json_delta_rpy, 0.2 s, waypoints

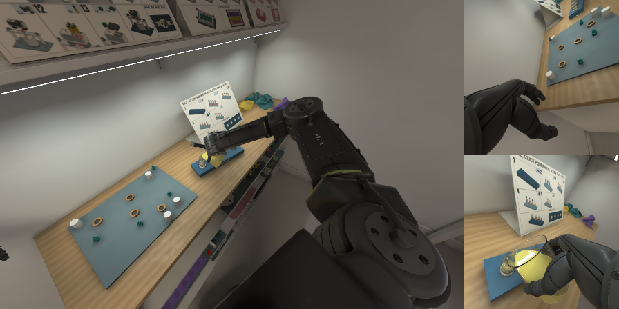R 611 -270 967, 23 19 -96, 64 -77 1, 62, tips 13 4 105, 18 78 106, 4 79 105, -11 79 102, -24 75 92. L 573 449 962, 0 0 -100, -77 64 0, 50, tips 13 -8 105, 20 -71 105, 5 -71 105, -8 -34 56, -18 -33 50. Base. Head -35 44. Camera 122 -47 1483, 59 -42 -69, -57 -82 0

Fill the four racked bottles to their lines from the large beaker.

{"right": {"position": {"x": 0.0, "y": 0.0, "z": 2.0}, "rotation": {"roll": -0.8, "pitch": 0.6, "yaw": 0.0}, "grip": 0.59, "thumb": {"thumb_x": 2.0, "thumb_y": 41.0, "thumb_z": -9.1}, "index": {"index_x": -0.3, "index_y": -21.7, "index_z": -0.9}, "middle": {"middle_x": -0.3, "middle_y": -13.4, "middle_z": -1.1}, "ring": {"ring_x": 0.3, "ring_y": -4.9, "ring_z": 0.1}, "little": {"little_x": 0.8, "little_y": -0.9, "little_z": 0.5}}, "left": {"position": {"x": -0.3, "y": 0.1, "z": 0.1}, "grip": 0.62, "thumb": {"thumb_x": -0.8, "thumb_y": 0.3, "thumb_z": 0.0}, "index": {"index_x": 0.0, "index_y": -0.2, "index_z": 0.0}, "middle": {"middle_x": 0.0, "middle_y": -0.2, "middle_z": 0.0}, "little": {"little_x": 0.0, "little_y": 0.0, "little_z": -0.5}}, "base": {"forward": -0.2, "left": 0.7, "turn_left": 0.0}, "head": {"pan": 0.9, "tilt": 0.1}}
